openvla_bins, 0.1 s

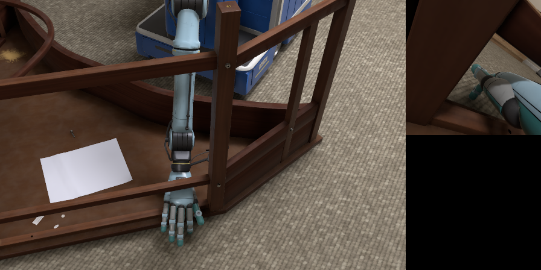R -55 274 1511, -1 82 58, -1 58 -82, 3, tips 66 124 88, 31 107 147, 5 183 121, -21 172 116, -47 147 101. Camera 1287, 2 -69 -72

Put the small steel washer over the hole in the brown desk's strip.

131 127 129 129 129 124 2 128 128 128 125 126 128 128 128 128 128 128 128 128 128 128
